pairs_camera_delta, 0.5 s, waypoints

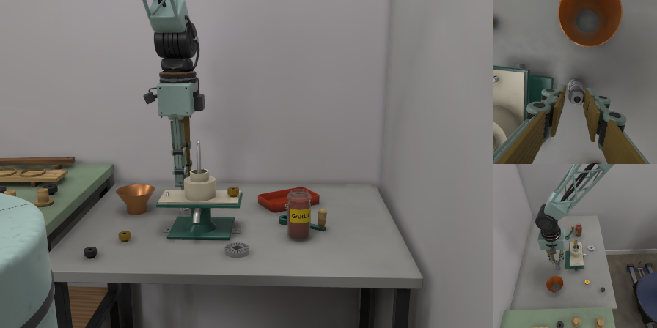R -162 28 1411, 2 96 27, 9 -27 96, 31. Base. Camera 512, -1 -96 -27

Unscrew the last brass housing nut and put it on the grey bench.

position x=+0 y=-15 z=-5 rotation rx=+0.0 ry=+0.2 rz=+0.2 grip=-1 | base forward=+0 left=+0 turn_left=+0.0
